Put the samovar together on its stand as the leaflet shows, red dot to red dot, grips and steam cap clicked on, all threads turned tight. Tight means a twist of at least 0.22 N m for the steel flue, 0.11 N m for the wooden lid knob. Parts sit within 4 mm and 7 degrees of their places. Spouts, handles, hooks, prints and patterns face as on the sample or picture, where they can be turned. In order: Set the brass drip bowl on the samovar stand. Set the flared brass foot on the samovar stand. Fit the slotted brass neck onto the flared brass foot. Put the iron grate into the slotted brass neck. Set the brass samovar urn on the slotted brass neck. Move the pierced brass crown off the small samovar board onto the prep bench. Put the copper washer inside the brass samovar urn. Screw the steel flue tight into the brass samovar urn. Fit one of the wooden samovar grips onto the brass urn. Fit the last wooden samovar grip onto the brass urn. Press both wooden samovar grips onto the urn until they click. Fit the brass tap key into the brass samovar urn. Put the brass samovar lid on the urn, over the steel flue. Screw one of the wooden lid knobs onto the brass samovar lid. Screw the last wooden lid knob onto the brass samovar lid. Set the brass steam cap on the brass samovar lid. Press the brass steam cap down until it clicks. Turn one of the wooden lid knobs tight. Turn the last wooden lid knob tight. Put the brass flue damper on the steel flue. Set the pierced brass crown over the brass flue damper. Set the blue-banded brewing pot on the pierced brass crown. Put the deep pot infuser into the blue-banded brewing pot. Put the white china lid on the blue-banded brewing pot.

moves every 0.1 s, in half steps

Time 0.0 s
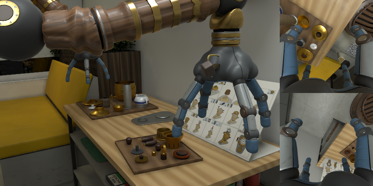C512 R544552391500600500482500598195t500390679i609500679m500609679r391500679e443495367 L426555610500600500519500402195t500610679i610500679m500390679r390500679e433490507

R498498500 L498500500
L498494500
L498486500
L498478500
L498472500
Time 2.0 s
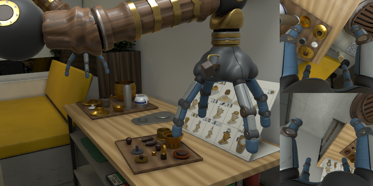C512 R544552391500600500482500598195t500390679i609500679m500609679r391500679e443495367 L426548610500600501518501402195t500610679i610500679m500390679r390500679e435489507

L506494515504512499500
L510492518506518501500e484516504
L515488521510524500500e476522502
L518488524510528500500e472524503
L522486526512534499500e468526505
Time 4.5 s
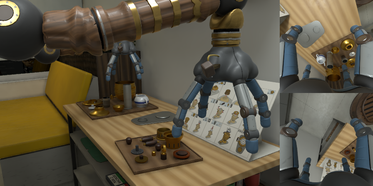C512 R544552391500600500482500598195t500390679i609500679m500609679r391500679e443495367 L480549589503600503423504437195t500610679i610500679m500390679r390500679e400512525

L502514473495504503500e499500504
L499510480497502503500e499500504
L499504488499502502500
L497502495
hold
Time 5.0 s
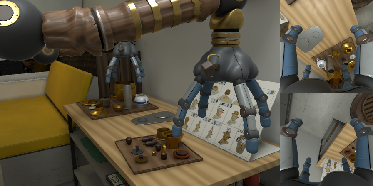C512 R544552391500600500482500598195t500390679i609500679m500609679r391500679e443495367 L481552584500600501421500438195t500610679i610500679m500390679r390500679e399512526

hold
hold
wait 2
L500498500
L502496500
L504494499500502498500
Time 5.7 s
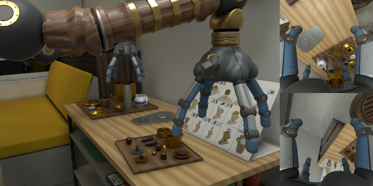C512 R544552391500600500482500598195t500390679i609500679m500609679r391500679e443495367 L481552584500600500421500439195t500610679i610500679m500390679r390500679e399512526

L508492498
L512490497501504496500e507496511
L514486497501506496500e503496514
L516484498501506496500e509496512
L521482495501506496500e511496512
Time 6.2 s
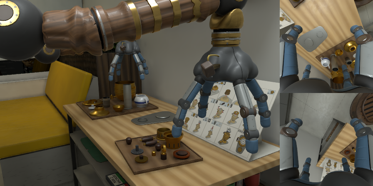C512 R544552391500600500482500598195t500390679i609500679m500609679r391500679e443495367 L485549583503600501419503442195t500610679i610500679m500390679r390500679e400512528

L521482493501508496500e510494514
L523480493501508494500e510494514
L525478492503510493500e508494515
L524476490503510493500e508494517
L526476488503512493500e509494519
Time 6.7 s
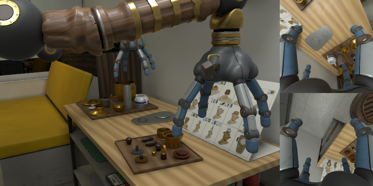C512 R544552391500600500482500598195t500390679i609500679m500609679r391500679e443494367 L494543580509600503414509450195t500610679i610500679m500390679r390500679e401511531

L526476488503512493500e509496520
L525476486503512493500e507494523
L523478484501514496500e506494525
L521480485501514496500e506492525
L519482483503514495500e504494524
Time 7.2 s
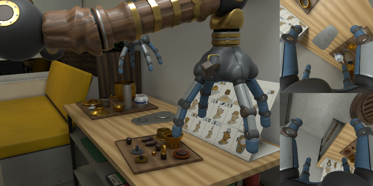C512 R544552391500600500482500598195t500390679i609500679m500609679r391500679e443495367 L500537576513599504409514461195t500610679i610500679m500390679r390500679e402510537

L518484479503514495500e502494526
L513488478501516496500e501494529
L511490479501516498500e501494529
L507492478502516500500e498494527
L503496479502516500500e496494528
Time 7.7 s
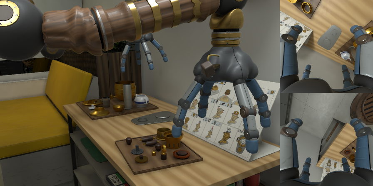C512 R544552391500600500482500598195t500390679i609500679m500609679r391500679e443495367 L505534569516599505404517477195t500610679i610500679m500390679r390500679e401509544

L501500477502516500500e494494528
L496504476500514500500e494496528
L492508475500514502500e492496529
L488514476501514504500e492494529
L484516477499514504500e490494527
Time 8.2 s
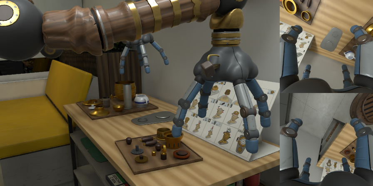C512 R544552391500600500482500598195t500390679i609500679m500609679r391500679e443495367 L504537562515599505402515491195t500610679i610500679m500390679r390500679e398508551

L482518477499514504500e489496525
L480518478499514506500e489496525
L476520479499514506500e489496525
L475522479497512507500e489496523
L475524479497510507500e489496521
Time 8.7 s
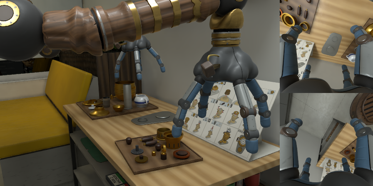C512 R544552391500600500482500598195t500390679i609500679m500609679r391500679e443495367 L498543556509600503400509503195t500610679i610500679m500390679r390500679e393508557

L473522480497510507500e489494521
L473522482497510507500e490496519
L474522484499508506500e492496516
L474520486499506506500e492496516
L474518488497506505500e493496514
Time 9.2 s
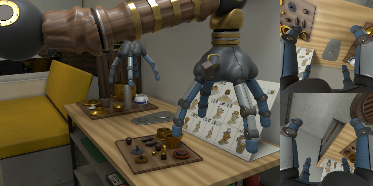C512 R544552391500600500482500598195t500390679i609500679m500609679r391500679e443495367 L491549551504600502401504511195t500610679i610500679m500390679r390500679e388508561

L477516489497506505500e495496514
L479514491499506504500e499496513
L482512492499504504500e500496510
L486508493499504504500e502496508
L489504496499502502500e504496507
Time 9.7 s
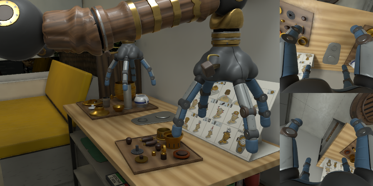C512 R544552391500600500482500598195t500390679i609500679m500609679r391500679e443495367 L486553549500600500401500516195t500610679i610500679m500390679r390500679e386508563

L493502497
L496500499
hold
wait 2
B503506506
B510517516
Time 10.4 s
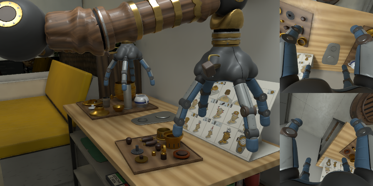C512 R545552393500600501481499598195t500390679i609500679m500609679r391500679e444495369 L486553549500600500401500515195t500610679i610500679m500390679r390500679e385508564

B517529528
B522540537
B525548544
B527551547
B527550548
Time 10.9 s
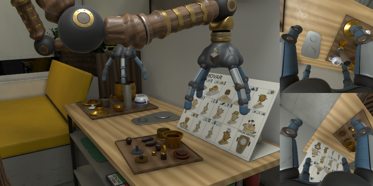C512 R561552455500600500465500594195t500390679i609500679m500609679r391500679e463495408 L477554600500600500400500498195t500610679i610500679m500390679r390500679e376508593

B524546544
B520538537
B515528528
B509516517
hold
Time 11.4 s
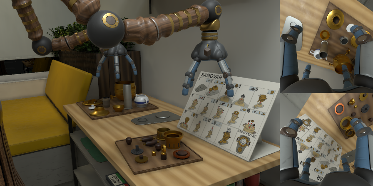C512 R564551495500600499455501589195t500390679i609500679m500609679r391500679e474495443 L465554630500600499401500488195t500610679i610500679m500390679r390500679e364508615

hold
hold
L498500500
hold
hold
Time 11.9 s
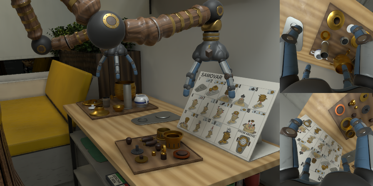C512 R564552493500600500455500589195t500390679i609500679m500609679r391500679e474495442 L465553629500600500401500488195t500610679i610500679m500390679r390500679e364508615

hold
hold
hold
hold
R498498499 L498498499
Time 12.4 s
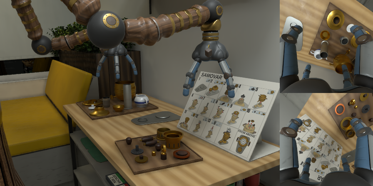C512 R564552494500600500455500589195t500390679i609500679m500609679r391500679e474495443 L465553629500600500401500488195t500610679i610500679m500390679r390500679e364508615

hold
Re507500503 Le506502507
Re509506502 Le506506509
Re509508502 Le509510510
R498496499e511510502 Le509510510
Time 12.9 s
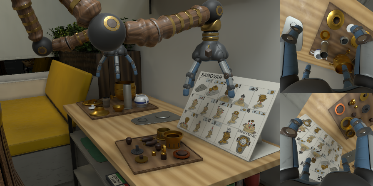C512 R564552494500600500455500589195t500390679i609500679m500609679r391500679e474497442 L465553629500600500401500488195t500610679i610500679m500390679r390500679e365510616

Re511512502 L498496499e509512512
Re513514501 Le510516514
R498496500e513516501 Le511518514
Re513518501 Le512520516
Re515520501 Le512522516
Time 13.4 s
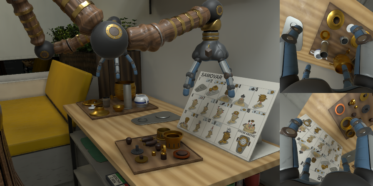C512 R564551494500600500455500589195t500390679i609500679m500609679r391500679e476502442 L465553629500600500401500488195t500610679i610500679m500390679r390500679e366515618

Re515522501 Le512520524
Re515524501 L498498500e509514539
Re517524502 Le507506554
Re517524502 Le504502559
Re517524502 Le505498556
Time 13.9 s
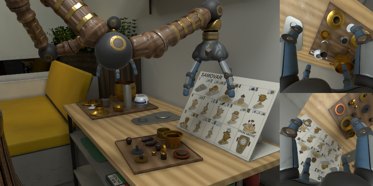C512 R564551494500600500455500589195t500390679i609500679m500609679r391500679e479510441 L465553629500600501401500488195t500610679i610500679m500390679r390500679e367519629

Re517524502 Le507498554
Re518522500 Le508498550
Re521518495 Le509498547
Re526508481 Le508498543
Re530502472 Le509500539
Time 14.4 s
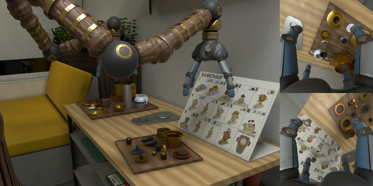C512 R564551494500600500455500589195t500390679i609500679m500609679r391500679e483516438 L465553629500600501401500488195t500610679i610500679m500390679r390500679e368519642

Re530500472 Le511502537
Re529500475 Le512504532
Re528500479 Le511504530
Re526500481 Le511502530
Re524500482 L496500501e513502528
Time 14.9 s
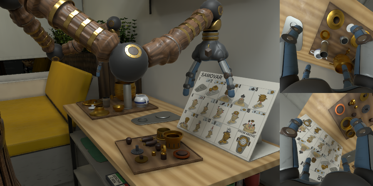C512 R564551494500600500455500589195t500390679i609500679m500609679r391500679e489517431 L465553629500600500401500488195t500610679i610500679m500390679r390500679e370520651

Re523502484 Le512502526
Re522502487 Le514504523
Re522502489 Le513504522
R498498499e520504491 Le513504522
Re519506493 Le515506519
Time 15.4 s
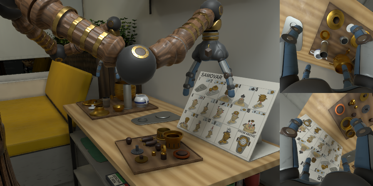C512 R564551494500600500455500589195t500390679i609500679m500609679r391500679e495519426 L465553629500600500401500488195t500610679i610500679m500390679r390500679e372522658

Re518504496 Le514506515
R498500500e514502497 L498500499e511504512
Re512500499 Le509500510
Re510500500 Le508500508
L498500500
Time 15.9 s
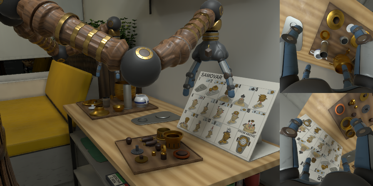C512 R564552494500600500455500589195t500390679i609500679m500609679r391500679e498520423 L465553629500600500401500488195t500610679i610500679m500390679r390500679e374523661

Re507500503 Le507502503
hold
hold
hold
hold
R488506503500498500500t500503500i497500500m500497500r503500500e502498500 L492498500t500497500i497500500m500503500r504500500e497492507
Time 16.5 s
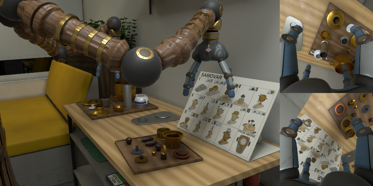C512 R564551494500600500455500589195t500390679i609500679m500609679r391500679e498520423 L465553629500600500401500488195t500610679i610500679m500390679r390500679e375523662

R481514509500496500500t500509500i491500500m500491500r509500500e500498492 L483500498500502500500t500491500i491500500m500509500r509500500e489482513
R472522513500492500500t500512500i488500500m500488500r512500500e499494486 L475512498502504500500t500488500i488500500m500512500r512500500e476478518
R463530517500488500500t500510500i489500500m500489500r511500500e498492482 L469528497502506500500t500490500i489500500m500511500r511500500e463476519
R456538521500484500500t500507500i489500500m500489500r511500500e497486478 L465542498502508500500t500493500i489500500m500511500r511500500e454470523
R450542524500482500500t500505500i489500500m500489500r511500500e500478473 L462552497502510500500t500495500i489500500m500511500r511500500e453460526
